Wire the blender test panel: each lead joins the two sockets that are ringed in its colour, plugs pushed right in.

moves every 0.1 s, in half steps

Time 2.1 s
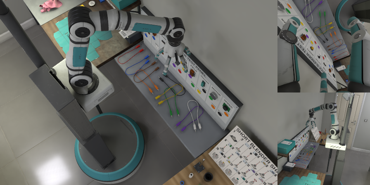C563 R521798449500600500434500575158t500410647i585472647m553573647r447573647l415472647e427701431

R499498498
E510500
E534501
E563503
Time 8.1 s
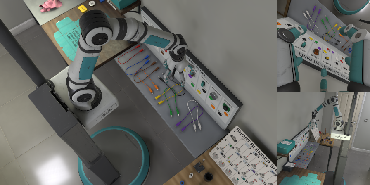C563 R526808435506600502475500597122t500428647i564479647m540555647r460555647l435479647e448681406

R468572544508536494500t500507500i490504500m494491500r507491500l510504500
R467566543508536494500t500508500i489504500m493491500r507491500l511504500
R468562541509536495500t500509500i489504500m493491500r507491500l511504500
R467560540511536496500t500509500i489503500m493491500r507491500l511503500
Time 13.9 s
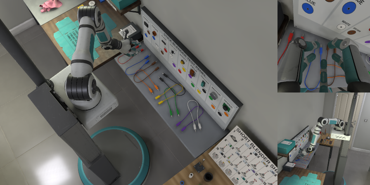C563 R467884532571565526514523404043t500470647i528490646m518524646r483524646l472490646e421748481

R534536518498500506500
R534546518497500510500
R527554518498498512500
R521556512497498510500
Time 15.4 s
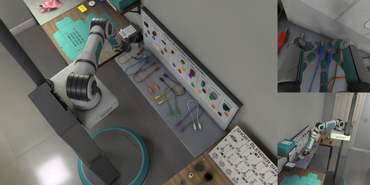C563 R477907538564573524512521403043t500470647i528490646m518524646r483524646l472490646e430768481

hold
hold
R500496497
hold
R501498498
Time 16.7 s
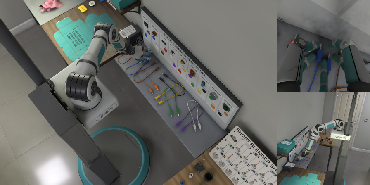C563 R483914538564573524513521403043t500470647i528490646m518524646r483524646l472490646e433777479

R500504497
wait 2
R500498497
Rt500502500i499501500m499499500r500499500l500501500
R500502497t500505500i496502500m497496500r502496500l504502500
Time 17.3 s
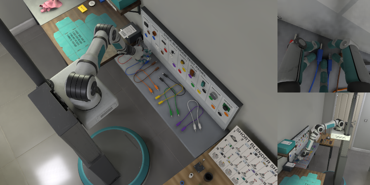C563 R483915538564573525513522403043t500471647i528491646m518524646r483523646l472490646e433778479

R500504497t500508500i492503500m495494500r504494500l507503500
Rt500505500i490503500m494492500r505492500l509504500
R500500497t500505500i495501500m497496500r502497501l503502501
Rt500505500i495501500m497496500r502496500l498500500
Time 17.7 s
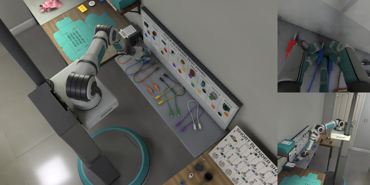C563 R483916538564573525513521403029t500477647i521493647m513518647r487518647l479492647e433779478

R500498497t500503499i496501498m498497498r502496498l504502498
Rt500509494i486505491m491488491r509487491l515506491
Rt500517489i476508483m485479483r515478482l526510483
Rt500519487i474509480m484477480r516474478l529513478
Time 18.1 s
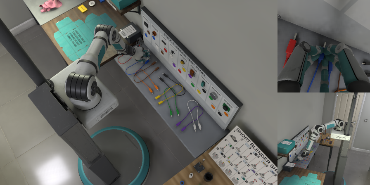C563 R483916538564573525513521403009t500487642i508497640m506508640r495514643l487491643e433779478

Rm488483485
Rt500514491m488483485l524515481
Rt500509495i488505492m492488491r508482488l517513487
Rt500507496i490504494m493490493r506484490l515512489
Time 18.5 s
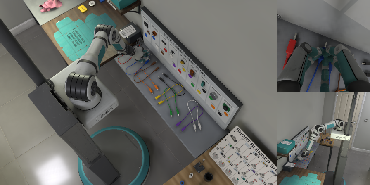C563 R483916538564573525513521403006t500489641i507497639m505507640r496513642l488491643e433779478

R500496497r506483490
R498490496
R495480496i489504492r506482489l515513488
R491468498
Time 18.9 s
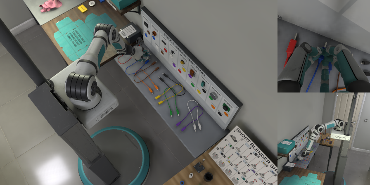C563 R482915538564573525513521403007t500488642i507497640m505507640r496514643l488491643e433777479

R486458501501498498500
R479450509501496496500
R472442518501492496500
R463434529502490494500
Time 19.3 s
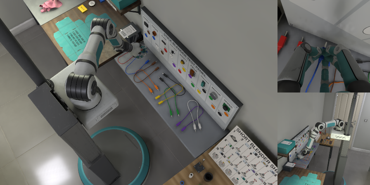C563 R478904541564572527517522404007t500488642i507497640m505507640r496514643l488491643e430767481

R459432533504488493500l515514488
R461434537504486493500
R468440538502488494500
R483452536501490498500
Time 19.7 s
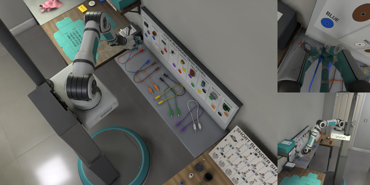C563 R470891549565568535527523406007t500488642i507497640m505507640r496514643l488491643e424757481

R497464531499494502500
R508478522497496503500
R513488516499498504500
hold
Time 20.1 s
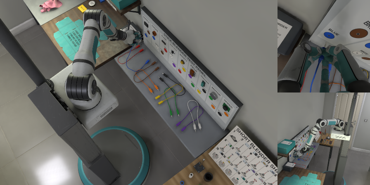C563 R471886555562569536529522407007t500488642i507497640m505507640r496514643l488491643e425754481

Rl515515488
R500498497
hold
R501498498499500502500t500508495r506481488
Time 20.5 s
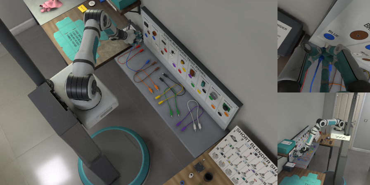C563 R471886555562570536529522407007t500488642i507497640m505507640r496514643l488491643e426754481

R507498501m492489491l516515487
R512496505497502503500t500509494i488505491r507480487l516515486
R512498505i487505490m492488490l517516486
R512498505t500510494r507480486
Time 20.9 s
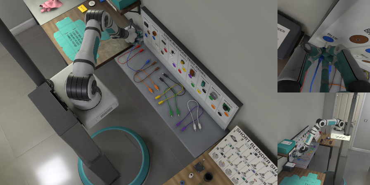C563 R473886557561571535528521406007t500489642i507497640m505507640r496514643l488491643e427755481

R510498503
R510496503l517516485
R509496502
R509498502
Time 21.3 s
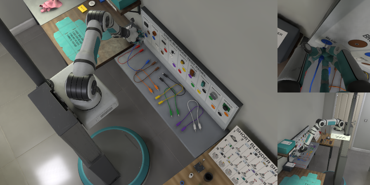C563 R475886558561571535528521406007t500489642i507497640m505507640r496514643l488491643e428756481

R504498501
hold
hold
R504496501t500512491i483506486m489484486r509476482l521518481
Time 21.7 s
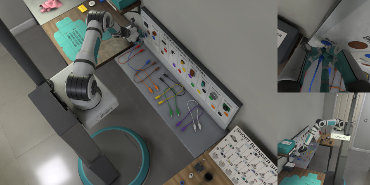C563 R476886559561571535528521406007t500489642i507497640m505508640r496514643l488491643e429756481

R509498505t500518487i476508479m485479478r513470474l527520473
R513498506t500520484i474509475m483476474r515468470l530521468
R515496507t500523481i471510470m481473469r519467464l535518463
R515496507t500524479i470510467m480472465r520465460l536519459
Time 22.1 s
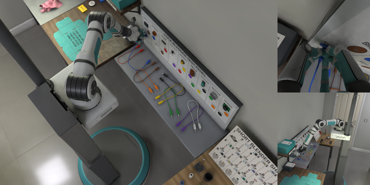C563 R478886560561571534528521406005t500491641i505498639m504508640r496513642l489491643e430757481

R514496509
R515496510
R518498510
R515498507
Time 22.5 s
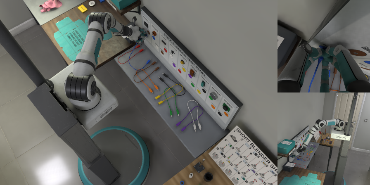C563 R479886561561572534528521406005t500491640i505499638m504508640r496513642l489491643e430758481

R510498506
R504498501
R500498497
R498498496
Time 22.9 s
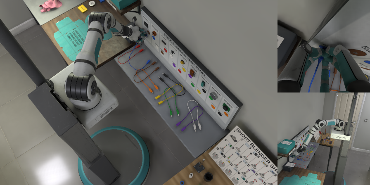C563 R479886561561571535528521406005t500491640i505498638m504508640r496513642l489491643e430758481

hold
hold
Rt500520483i474509473m483474471r518469466l533517465
R498498496t500505495i490503491m493488490r508483486l517510485
Rt500487504i514496505m507508504r493504501l493501501
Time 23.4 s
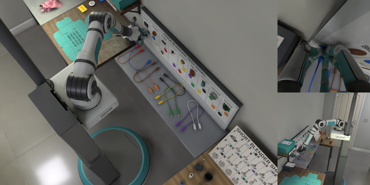C563 R479886561561571535528521406005t500490641i505498639m505507640r496513642l489490643e430758481

Rt500480506i523493508m513517507r487512504l483498504
Ri522494507r487513504l481498504
Ri523494507r487511504l484500503
Ri523493507r494504502l494501501
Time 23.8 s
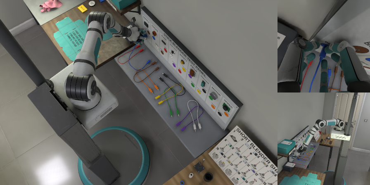C563 R477887560561571535529521407044t500471646i517495642m517523646r482526647l470490647e430758481

Ri523492506r498500500l499502500
R507492501i524491507r501498500l502501500
R506490500i526491507
R501484498i526491506
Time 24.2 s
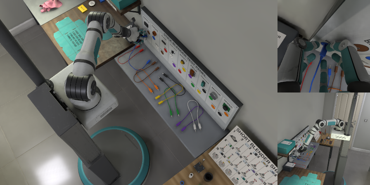C563 R477886559561571535529521407044t500470647i523493645m518524647r482524647l471491647e429758481

R494478492i526491506
R483466486i525491505
R471452476500502500500
R460438467501502498500i512495502
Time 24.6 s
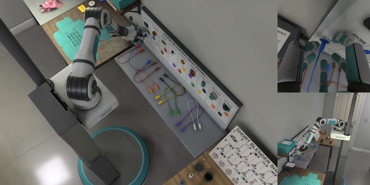C563 R472879556562571535528522406044t500470647i546485650m518524647r482524647l472491647e427750480

R453428460501500496500i495501499
R455426454502498494500i484505497
R461434444505496494500i483506497
R467452430504494495500
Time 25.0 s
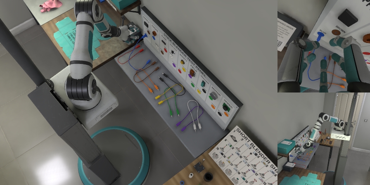C563 R463865546563567539531523408044t500470647i533489648m518524647r482524647l472491647e421733477

R471470416501492496500i494502499
R473484404500490497500i497501499
R473494396501488498500
R472498393500488500500
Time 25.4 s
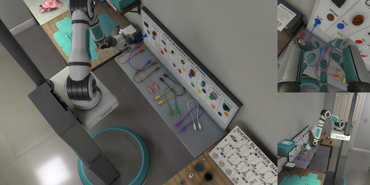C563 R456862525561566544539523411044t500470647i529491647m518524647r482524647l472491647e418722473

R472498393500488500500
R474498397500488500500
R476498404500490500500
R482498419500492500500
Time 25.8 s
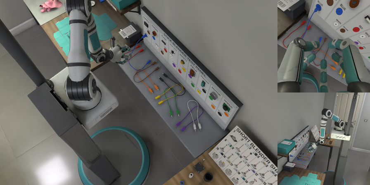C563 R451862504557566549547523415044t500470647i529491647m518524647r482524647l472491647e416719471

R486500439500494500500
R491500461500496500500
hold
R500498494
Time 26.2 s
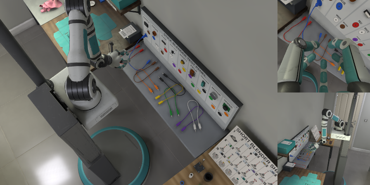C563 R449862498555566551549523416044t500470647i529491647m518524647r482524647l472491647e415719471

R500498497
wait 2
R510494506500498500500
R524490515500496500500
R541488529500494500500
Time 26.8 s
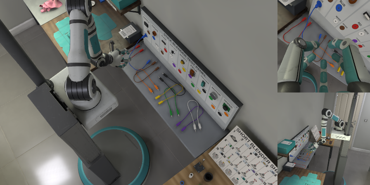C563 R451861500555566551550523417044t500470647i529491647m518524647r482524647l472491647e417718471

R556490542501492498500
R570492554501490498500
R576496559500488500500
R578500560500488500500
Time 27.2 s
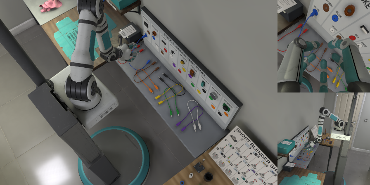C563 R465860511551566555556523420044t500470647i529491647m518524647r482524647l472491647e431717468

R574506555500488500500
R559520545499490502500
R544538535497492503500
R526562519496496505500
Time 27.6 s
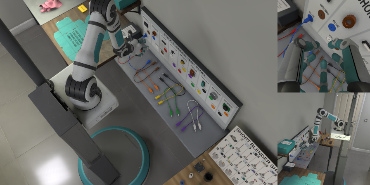C563 R479865522547567558562522424044t500470647i529491647m518524647r482524647l472491647e443723468

R510580506496498505500
R498592499495498503500
R495596496493498505500
R495594496495500506500
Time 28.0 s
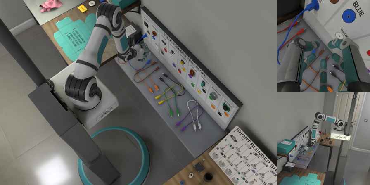C563 R480885523544571555562521424044t500470647i529491647m518524647r482524647l472491647e446739473

R498588499496500505500
R502576501
R505564504
R505548504499500502500
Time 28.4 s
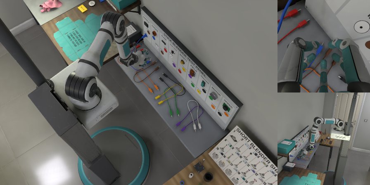C563 R480902524542573554561521424044t500470647i529491647m518524647r482524647l472491647e448756475

R503532503
R503514500
R500504497
hold
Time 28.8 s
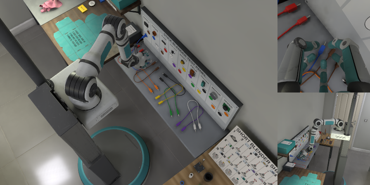C563 R480907525542574553561521424044t500470647i529491647m518524647r482524647l472491647e448760476

hold
R506502502
R513510506
R518518510
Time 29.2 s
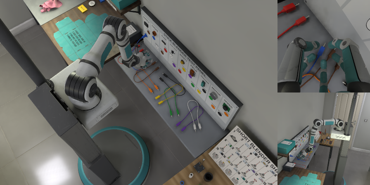C563 R482908526542573554561521424044t500470647i529491647m518524647r482524647l472491647e449762475

R519524508503500500500
R515522507
R507520504
R503516503
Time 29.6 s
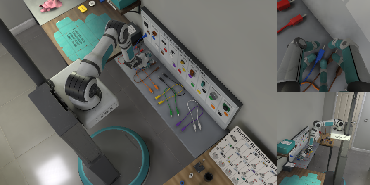C563 R485914528542573554561521424044t500470647i529491647m518524647r482524647l472491647e450768474

R501512498
R503504500
hold
R500500497
hold
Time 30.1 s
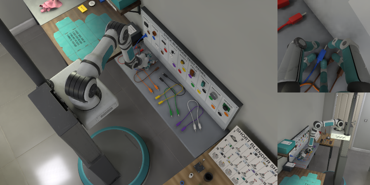C563 R485915528542573554561521424043t500470647i529491647m518524647r483524647l472491646e450770474

Rt500502500i498500500m499498500r501499500l501501500
R501502498500502500500t500505500i495502500m497496500r503496500l505502500
R503506497500504500500t500508500i492503500m495493500r505493500l508503500
R503504497t500505500i490503500m497496500r502496500l509503500
Rt500505500i495502500m496495500r502495500l504502500
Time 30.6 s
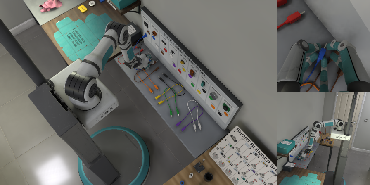C563 R485916528543573553560521423030t500477647i522493647m514519647r488519647l479493647e450771474

R503500500t500503500m498498500r499499500l500501500
Rt500507497i492503495m493491495r505491495l509503495
Rt500515492i479507487m487482487r512480487l522508487
R500498497t500522486i470510478m481474478r518472478l532511478
